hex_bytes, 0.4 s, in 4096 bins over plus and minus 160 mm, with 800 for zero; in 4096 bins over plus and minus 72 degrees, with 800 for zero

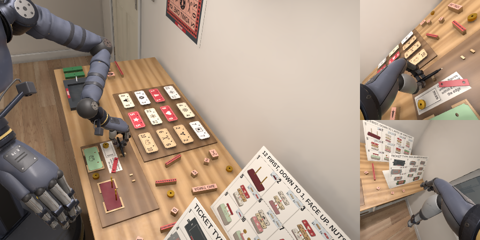R -201 475 315, 0 100 0, 92 0 -39, 96, tips 15 -12 123, 21 106 124, 4 106 125, -13 107 122, -28 104 102. L -165 829 824, -1 100 2, -92 0 -39, 5, tips 15 -37 124, 24 -57 126, 6 -57 125, -9 -40 59, -20 -38 57. Base. Camera 882, 6 64 77, 100 -10 0

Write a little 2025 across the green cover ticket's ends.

80080080080080080000080080080080080080080080080080080080080080080085F88B76C82470996FFFF800800800800800800800800800800800800800800800800800800
